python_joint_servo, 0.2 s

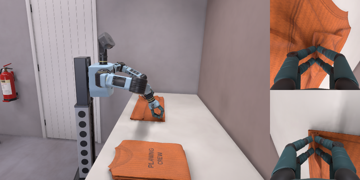R joints 91 42 -112 119 -131 73 99, 487 -146 33, 49 -9 -87, -85 16 -49, 0, tips 18 -11 129, 19 5 127, -19 7 128, -19 -8 129. L joints 96 75 -113 119 -122 64 70, 483 337 44, 40 12 -91, 87 26 42, 0, tips 18 11 129, 19 -4 127, -19 -7 128, -19 9 128. Torso joints 647. Base. Camera 213 -1352 544, 6 97 -24, 100 -6 1
right.servo_j([1.585, 0.736, -1.951, 2.073, -2.291, 1.277, 1.721])
right.gripper.move(0.000)
right.move_thumb(0.018, -0.011, 0.129)
right.move_index(0.019, 0.005, 0.127)
right.move_middle(-0.019, 0.007, 0.128)
right.move_ring(-0.019, -0.008, 0.129)
left.servo_j([1.668, 1.311, -1.973, 2.077, -2.125, 1.110, 1.230])
left.gripper.move(0.000)
left.move_thumb(0.018, 0.011, 0.129)
left.move_index(0.019, -0.004, 0.127)
left.move_middle(-0.019, -0.007, 0.128)
left.move_ring(-0.019, 0.009, 0.128)
torso.move(0.647)
base.move(0.000, 0.000, 0.000)

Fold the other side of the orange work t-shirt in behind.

right.servo_j([1.585, 0.734, -1.953, 2.076, -2.298, 1.281, 1.728])
right.move_thumb(0.018, 0.013, 0.115)
right.move_index(0.019, -0.025, 0.104)
right.move_middle(-0.019, -0.026, 0.103)
right.move_ring(-0.019, 0.027, 0.102)
left.servo_j([1.664, 1.314, -1.975, 2.082, -2.137, 1.109, 1.242])
left.move_thumb(0.018, -0.012, 0.115)
left.move_index(0.019, 0.026, 0.103)
left.move_middle(-0.019, 0.026, 0.103)
left.move_ring(-0.019, -0.025, 0.103)
